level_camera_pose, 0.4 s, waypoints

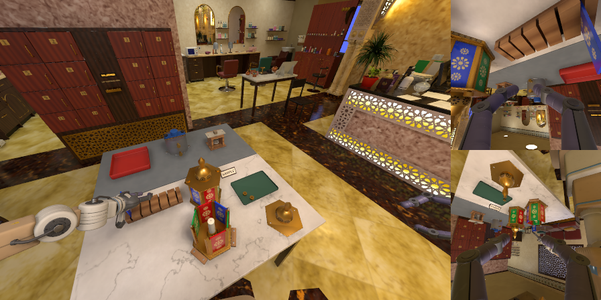R 503 387 202, -77 57 27, -33 0 -95, 50, tips 0 -34 146, 0 33 146. L -356 564 391, 8 67 74, -100 2 8, 22, tips 0 20 146, 0 -19 146. Base. Camera 765, 0 63 78, 100 0 0
R626597300423557527467500405050t500500500i500500500 L411641348508567574400502508022t500500500i500500500 B500500500

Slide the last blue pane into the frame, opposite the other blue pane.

Ri500501499 L381644351470569565409500458022i500499500
